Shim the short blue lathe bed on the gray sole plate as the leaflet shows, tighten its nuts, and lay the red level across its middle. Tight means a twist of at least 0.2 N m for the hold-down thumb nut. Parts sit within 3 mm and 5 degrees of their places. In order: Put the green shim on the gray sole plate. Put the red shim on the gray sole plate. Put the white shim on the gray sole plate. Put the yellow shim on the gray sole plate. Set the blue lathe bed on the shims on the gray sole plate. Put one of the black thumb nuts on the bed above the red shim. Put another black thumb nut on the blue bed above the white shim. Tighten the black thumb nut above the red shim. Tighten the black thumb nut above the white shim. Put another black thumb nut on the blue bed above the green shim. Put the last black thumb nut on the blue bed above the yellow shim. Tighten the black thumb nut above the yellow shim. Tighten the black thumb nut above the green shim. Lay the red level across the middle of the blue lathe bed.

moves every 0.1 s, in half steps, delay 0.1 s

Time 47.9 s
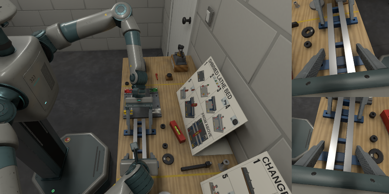C546 R493683335498577564600500503092e424639243 L492683363501571429400499497091e470586478

hold
hold
R498498500500500500460 L498498502500500500460
R498498502500500500460 L498498502500500500460
R498498502500500500460 L498498502500500500460
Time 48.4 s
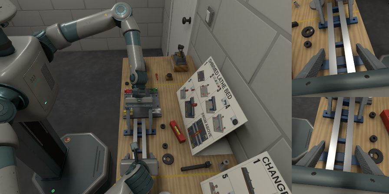C546 R493683335498577564600500503057e424639243 L492683363501571429400499497063e470586478

R498498502500500500460 L498498500500500500460
R496498502500500500490 L498498500500500498490
R496498502500500500490 L498498500500500498490
R496494502500500500490 L498494500500500498490
R498486502 L498486500
R498476502 L498476502
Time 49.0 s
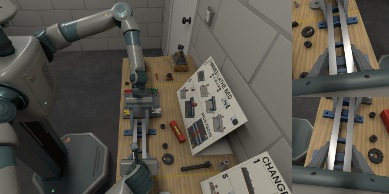C546 R493683335498577564600500503058e424639243 L492683363501571429400499497058e470586478

R498464502 L498464502
R496448506 L498448506
R494432514 L496434512
R495418526 L495418530
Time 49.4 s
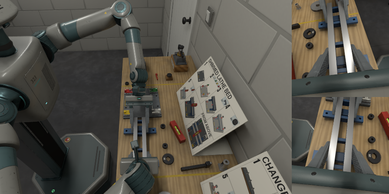C546 R493678336498577564600501502058e425637243 L492678364501571429400499498058e468582479

R498416550 L498416552500498500500
R500426574 L499428576
R501448594500498498500 L499450596
R501468604 L500468606e463506595
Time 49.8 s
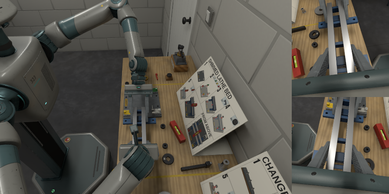C546 R493667346498577564600501503058e433636248 L492667374502571429400499497058e463577492

R500480608502498498500 L498480610500498500500
R498486606 L496486610
R498488606 L494490610500498500500
R498488608502498498500 L496490610
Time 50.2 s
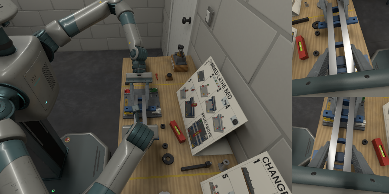C546 R493666365498577564600500503058e445639258 L492665393502571429400500497058e455579508

R498490608 L496492612500496500500
R498490608502496500500 L496492610
R498488608 L496490610e443530578
R499488604 L498490608e442530572
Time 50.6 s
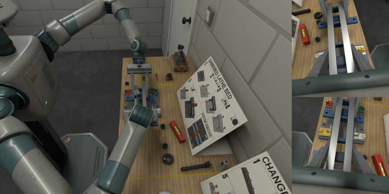C546 R494666383496577564600501505058e456641271 L492666411503571429400499495058e445585524

R499490600 L497490604e444528564
R499492592502498498500 L497494594e450524554
R497494580 L495496584
R496496566e530504555 L496498570
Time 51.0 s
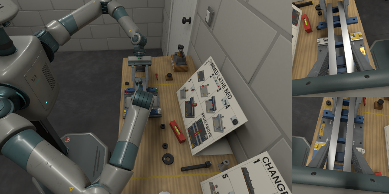C546 R494666400496577564600501505058e464643284 L493666428503570429400499495058e436589535

R496500552e521504543 L496502554
R497504536e513506532 L497504538
R497506518e507508520 L497506522
R496504506e502508510 L496504510
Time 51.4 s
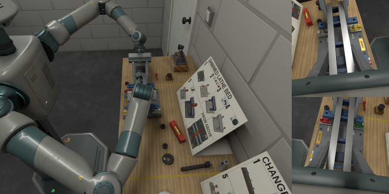C546 R494668408496577564600500505058e467644290 L493668436503571429400500495058e431592539

Re500504504 L496500502
hold
hold
hold
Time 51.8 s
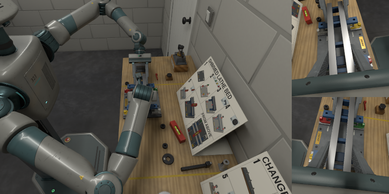C546 R494669409496577564600500505058e467644290 L493669437503570429400500495058e431592539

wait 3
R494488494 L494490496
R494488492
L494490496
hold
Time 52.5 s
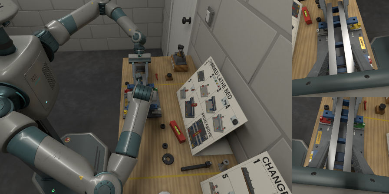C546 R494669408496577564600500505058e467644290 L492669436503570429400500495058e431592539

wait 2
R498492496 L496494500
R498496496 L498498498
R498502496502498498500 L498502498
R498504496 L498504498502500500500
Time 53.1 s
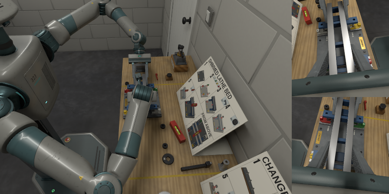C546 R494670408496577564600500505058e467645290 L493670436504570429400500495058e432593539

R498504496 L496504500
R496504496 L496504500
R496504496 L496506500
R496504496 L496506500
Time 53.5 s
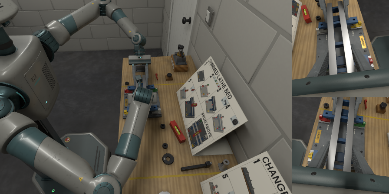C546 R494672408496576565600500506058e466647289 L493672436504571430400500494058e432594539

R496504496 L496506500
R496504496 L496504500
R496504496 L496504500
R496504496 L496504500
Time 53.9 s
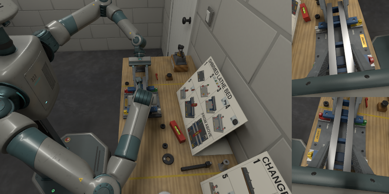C546 R494675408496576565600500506058e465648289 L493675436504571429400500494058e433595539

R496504496 L496506500
R496504496 L496506500
R496500496 L496502500
hold
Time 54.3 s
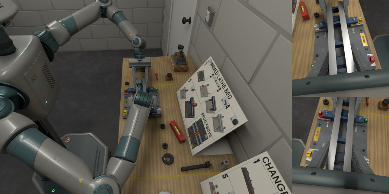C546 R494677408496576565600500506058e465649289 L493677436504571429400500494058e433596539

hold
R498490496 L498492500
hold
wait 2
R498498498500500500515 L498498498500500500514
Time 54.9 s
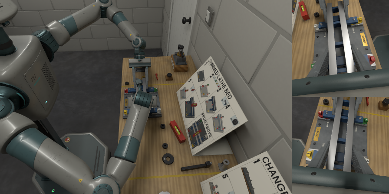C546 R494677408496576565600500506058e465649289 L493677436504571429400500494058e433597539

R498498498500500500510 L498498498500500500510
hold
hold
R498500498 L498498498
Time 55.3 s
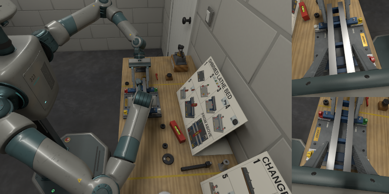C546 R494677408496576565600500506068e465649289 L493677436504571429400500494068e433597539

R496486500 L496484498
R496468498 L496466498502498500500
R500436494496496498500 L498438500506490500500
R503410484490492498500 L500416504512478502500
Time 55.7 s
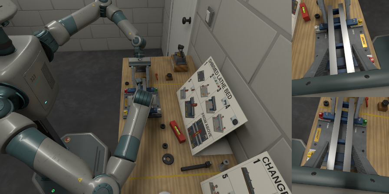C546 R494673408496577564600500506068e466647289 L493673436505571430400500493068e432594539

R515398461484488499500 L496404510518462503500e470404495
R526402435478484497500 L493408518524452505500e464394491
R541426407472480495500 L477426533528442509500e455382483
R550450388468476495500 L464444547530438511500e451378476
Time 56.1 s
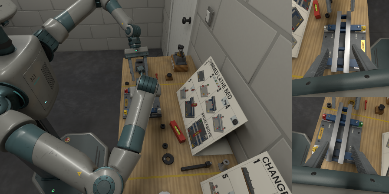C546 R498657399493583555599499515068e471632290 L492658439519580443405500468068e426576538

R558476376464474493500 L450468560531434515500e449404484
R562492370462472491500 L442484566529432519500e460448497
R564502368462472489500 L438498568527432521500e476490509
R566508368462472487500e500450490 L438504570525432525500e490516514
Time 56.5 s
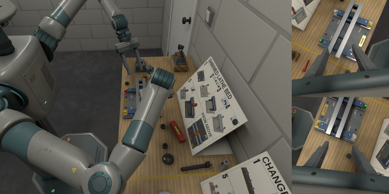C546 R509654377489593535595500531068e471621288 L483654450529590467425500434068e417564537

R562526372463472485500e495448482 L438514568523432527500e505534516
R560548378463474485500e493464480 L438526564521432529500e518548513
R551578398467476483500 L446548554519432531500e538554505
R538600425469478485500 L455568540515432534500
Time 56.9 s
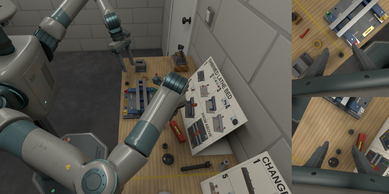C546 R519661357493599514589500545068e470615285 L473657461523597489457500410068e418570540

R522608453476480487500 L471584525511434534500
R511600476482484489500 L480590513507438532500e571544472
R504578490488490490500 L484586505505448526500e563554478
R500554496 L488578500503458522500
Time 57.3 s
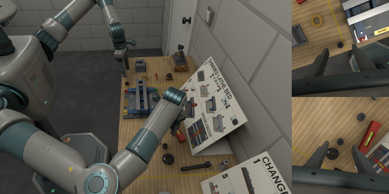C546 R522678351499600501584500554068e470621284 L469672464506600499493500400068e429578537

R498530500 L492562500500472514500
L496546500500484508500
L496528500
hold
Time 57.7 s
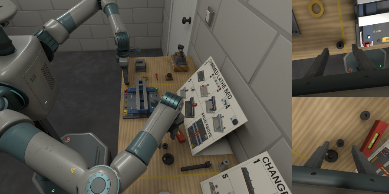C546 R522682351500600500584500555068e469623285 L469682464500600500506500400068e434583535

hold
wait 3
L500498500
R500500500
L500500500
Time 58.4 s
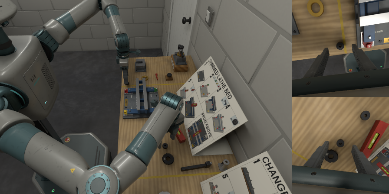C546 R522682351500600500584500555068e469623285 L469682464500600500506500400068e434584535

L500500500
hold
R498498500
hold
R498502500500500500482 L498502500500500500482
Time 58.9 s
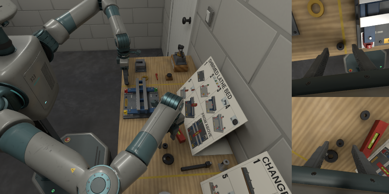C546 R523683351500600500584500555068e469623285 L469683464500600500506500400068e434584535

R498514500 L498514500
R496530498 L496528500500500498500
R496542498 L496540500
R498544498 L496542498e512538502
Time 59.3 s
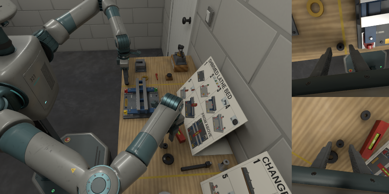C546 R522686351500600500584500555050e469625285 L469686465500600500506500400050e435586535

R498534500 L498536498e510542504
R498524500 L500524498e506538506
L500512500e502522506
L498504500
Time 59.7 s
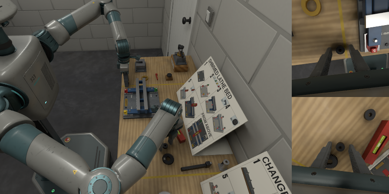C546 R522692351500600500584500554050e469628285 L469692464500600500505500400050e436592536

hold
hold
hold
R498498498500500500460 L498498500500500500460
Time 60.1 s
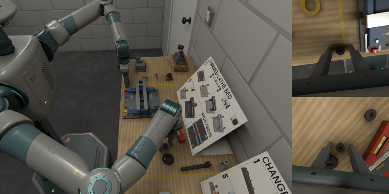C546 R522692351500600500584500555050e469628285 L468692464500600500506500400050e436593536

R498498498500500500460 L498498500500500500460
R498498500500500500460 L498498500500500500464
R498498500502498500490
R498492500502498500490 L498492498
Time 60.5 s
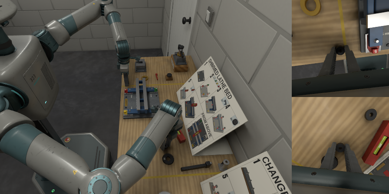C546 R522692351500600500584500555025e469628285 L468692464500600500505500400025e436593536

R498474502500500500490 L500478498
R496448510500500500500 L500454494
R493416528500496500500 L504426486
R486402553500490500500 L509410466e509448478
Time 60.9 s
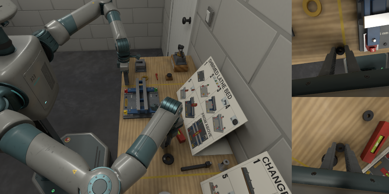C546 R522685352500600500583500555025e470625285 L469686464501600500506500400025e435590536

R479408587500486500500 L520420433e542446445
R472432617500482500500 L527446405e566454426
R467462639500478500500 L529480399e577476415
R467484647500476500500 L525504415498500500500e566496428
